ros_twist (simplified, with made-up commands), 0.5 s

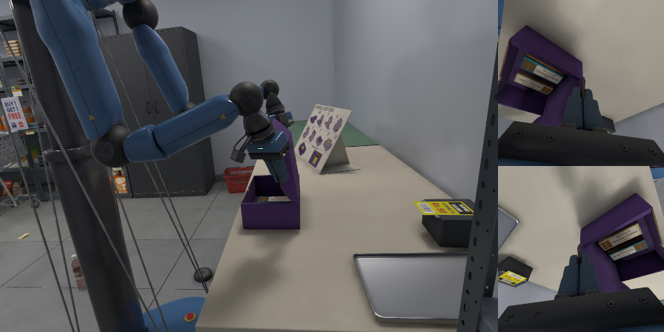R 501 -138 980, 30 26 -92, -80 59 -10, 6. L 545 197 979, 22 -33 -92, 93 37 9, 6. Base. Camera 469 -842 1222, -7 96 -28, 99 4 -9

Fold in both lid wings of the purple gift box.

right_twist: {linear: {x: -0.030, y: 0.034, z: -0.004}, angular: {x: 0.08, y: -0.02, z: -0.73}}
right_gripper: {position: 0.000}
left_twist: {linear: {x: -0.036, y: -0.024, z: -0.003}, angular: {x: -0.08, y: 0.01, z: 0.75}}
left_gripper: {position: 0.000}
cmd_vel: {linear: {x: 0.000, y: 0.000}, angular: {z: 0.000}}
